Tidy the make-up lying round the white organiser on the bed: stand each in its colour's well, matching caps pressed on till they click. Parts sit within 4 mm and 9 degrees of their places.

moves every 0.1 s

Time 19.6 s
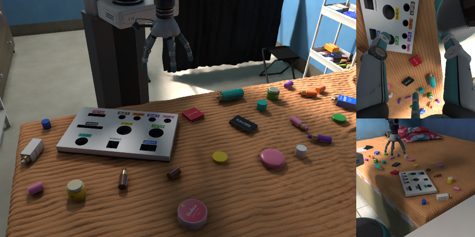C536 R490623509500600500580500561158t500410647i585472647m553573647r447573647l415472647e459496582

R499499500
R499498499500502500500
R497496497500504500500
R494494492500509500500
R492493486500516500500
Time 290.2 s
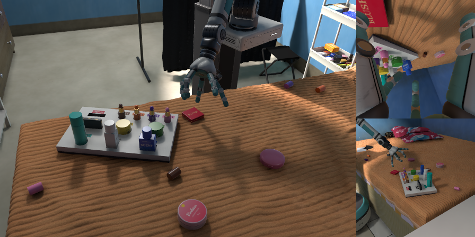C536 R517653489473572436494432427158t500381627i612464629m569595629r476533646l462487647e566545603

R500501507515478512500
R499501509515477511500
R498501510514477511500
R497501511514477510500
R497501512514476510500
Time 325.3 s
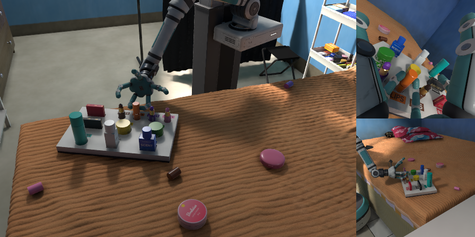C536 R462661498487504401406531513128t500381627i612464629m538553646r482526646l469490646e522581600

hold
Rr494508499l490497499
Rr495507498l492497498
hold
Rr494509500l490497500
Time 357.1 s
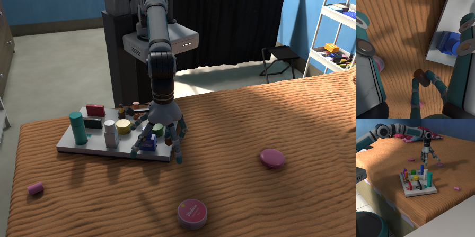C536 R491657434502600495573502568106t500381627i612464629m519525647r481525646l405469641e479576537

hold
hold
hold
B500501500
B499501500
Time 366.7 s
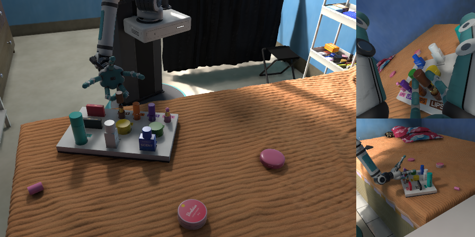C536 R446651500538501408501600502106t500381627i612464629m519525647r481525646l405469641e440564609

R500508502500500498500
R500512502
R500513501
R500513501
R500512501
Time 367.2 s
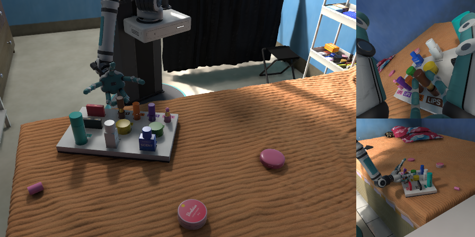C536 R446657500538501408503600502106t500381627i612464629m519525647r481525646l405469641e439568606

R500511501
R500509501
hold
R500500501
hold
hold
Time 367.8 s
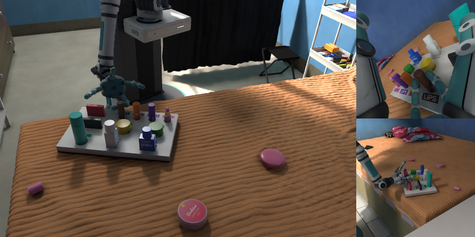C536 R446662500538501408503600502106t500381627i612464629m519525647r481525646l405469641e438572604

Rm506508499r494508499
Rm505507499r495507499
Rm505507498r495507498
Rm506509500r494509500
Rm504506501r496506501
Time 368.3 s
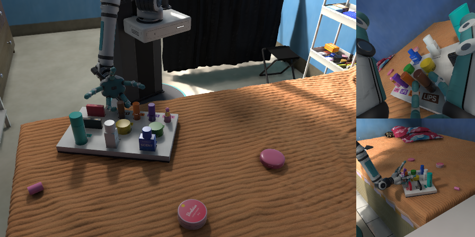C536 R446661500538501408503600502119t500381627i612464629m525533646r475533645l405469641e438572604

Rm502503501r498503502
hold
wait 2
R498495506
R496492512
R493487516
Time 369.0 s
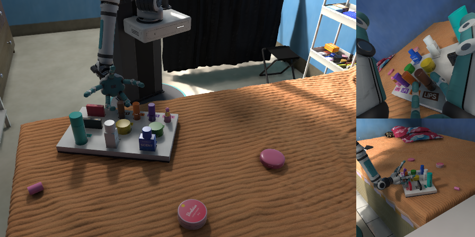C536 R445660502538501408503600502124t500381627i612464629m527536647r473536646l405469641e438570605

R491482517501500499500
R487477513505502495500
R485476506510505491500
R484480498514507486500
R485485491516510482500
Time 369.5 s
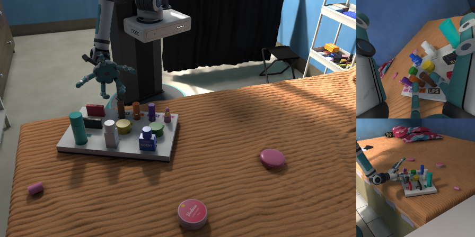C536 R438650506533509406517597515124t500381627i612464629m527536647r473536646l405469641e438558615

R486490488517512480500
R487492487516513480500
R487493488515515479500
R488494489514516479500
R490495490513516479500
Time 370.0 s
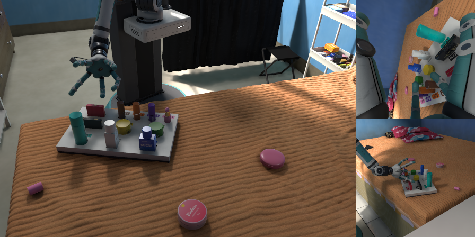C536 R430647499516527405559575531124t500381627i612464629m527536647r473536646l405469641e443551620

R491494491512517479500
R492494492511517479500
R493494493510518478500
R494496494509519478500
R496495495509519479500
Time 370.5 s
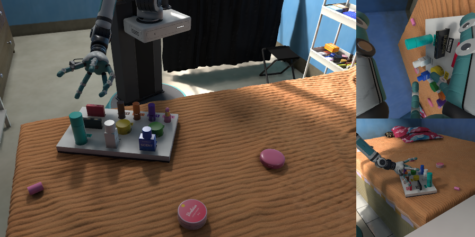C536 R425645495499543410591537517124t500381627i612464629m527536647r473536646l405469641e447548622

R498495497508519479500
R499494498507520479500
R501495500507521479500
R502494500506521480500
R504495501505521480500
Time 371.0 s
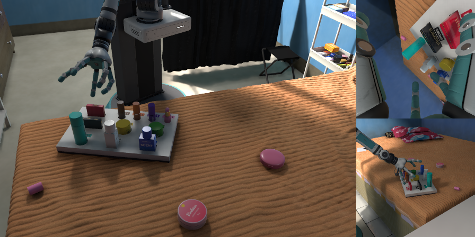C536 R424643494487558420598497482124t500381627i612464629m527536647r473536646l405469641e451546624

R505495502505521480500
R507495504505521480500
R509495505505522481500
R510496506505523481500
R512495506505523481500
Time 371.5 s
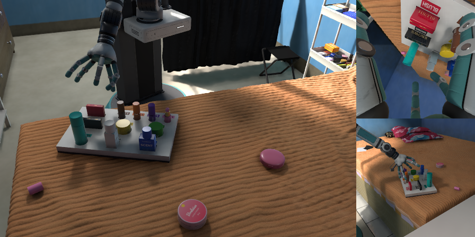C536 R428642496481572433575467443124t500381627i612464629m527536647r473536646l405469641e455545624

R514495507505523482500
R516495508505523482500
R518495510504524482500
R519495511505524483500
R521494511506524484500
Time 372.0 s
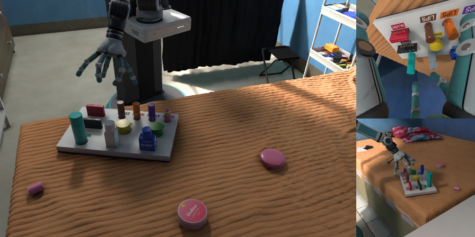C536 R437640500480584449528455415124t500381627i612464629m527536647r473536646l405469641e459545625

R522495512506525484500
R524494514506525485500
R525494515507525485500
R528494515507525486500
R529494515508525487500
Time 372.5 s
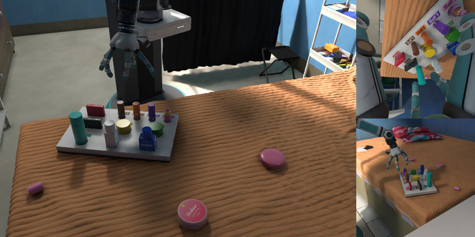C536 R451638508486594468473466410124t500381627i612464629m527536647r473536646l405469641e462545624

R530495517509525488500
R530495518509526489500
R532496518510526490500
R532499518511525491500
R530505515510522493500
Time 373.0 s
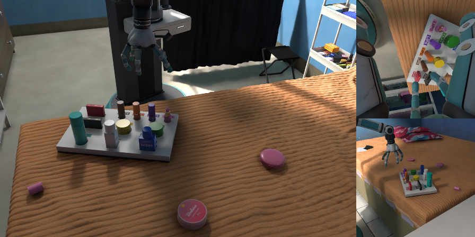C536 R469636518495599491428490431124t500381627i612464629m527536647r473536646l405469641e467547622

R524510511508518494500
R515513506505511496500
R506512501503505498500
R502506500
R500501501500500500500
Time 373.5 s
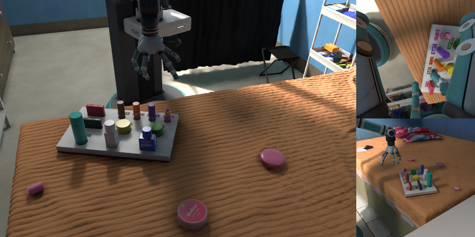C536 R477642521500600501416501446124t500381627i612464629m527536647r473536646l405469641e468550618

hold
R500499501
hold
hold
R499499500
hold
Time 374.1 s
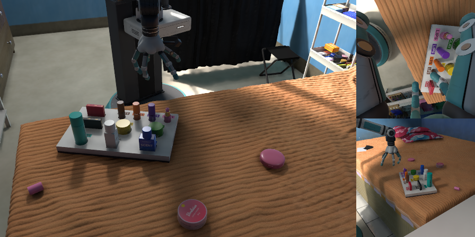C536 R477642521500600500416500446124t500381627i612464629m527536647r473536646l405469641e468550618

R500500500
hold
R500499501
hold
B501498500
B503491500
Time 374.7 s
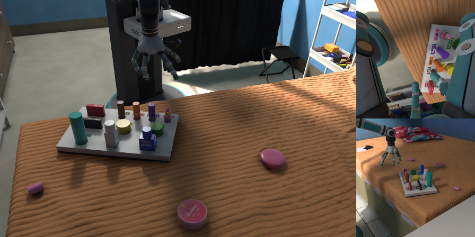C536 R477642521500600500416500446124t500381627i612464629m527536647r473536646l405469641e468550618

B507482500
B510472500
B514463500
B516456500
B518450500
